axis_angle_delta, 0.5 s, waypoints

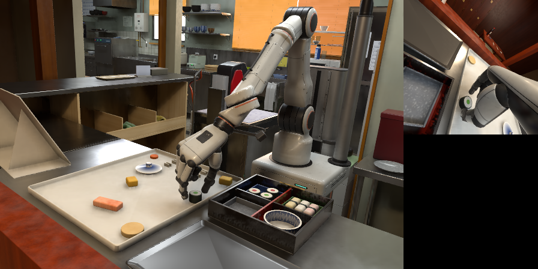R 598 -48 971, -5 -17 -98, 97 -25 0, 30, tips 21 31 177, 22 102 178, 9 62 105, -14 57 94, -30 55 84. Base. Camera 1295 524 1407, -75 -60 -28, -64 77 5

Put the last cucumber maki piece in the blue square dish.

position: 0.0 0.0 -0.5; rotation: 0.23 -0.93 0.30 0.1; gripper: 2.3; thumb: 0.0 0.7 0.0; index: 0.0 -0.7 0.0; middle: 0.0 0.0 0.0; ring: 0.0 0.0 0.0; little: 0.0 0.0 0.0
base: 0.0 0.0 0.0
